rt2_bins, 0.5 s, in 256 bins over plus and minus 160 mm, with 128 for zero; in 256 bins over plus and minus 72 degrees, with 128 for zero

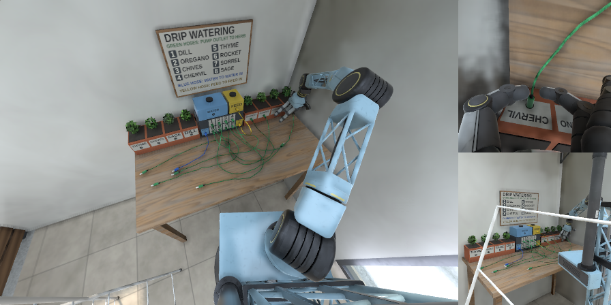R 918 -290 860, 19 0 -98, -43 90 -8, 17, tips 0 -21 158, 30 124 157, 0 19 160, -30 125 157. Base. Head -2 54. Camera 14 201 1605, 59 -2 -81, -3 -100 0

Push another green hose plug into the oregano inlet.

0 55 133 146 133 129 85 229 128 129 128 128 128 128 128 128 128 128 128 128 128 128 128 128 128
